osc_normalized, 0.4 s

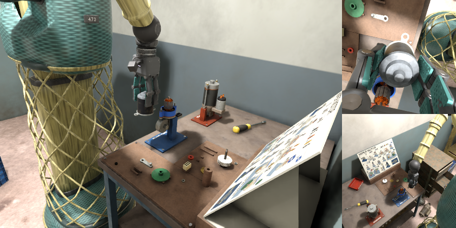R 485 15 207, 0 -1 -100, -100 7 0, 55. Base. Camera 1003 -466 490, -57 69 -43, 75 66 6

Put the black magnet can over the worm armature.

[0.073, 0.481, 0.407, 0.007, 0.003, 0.089, 0.19, 0.000, 0.000, 0.000]
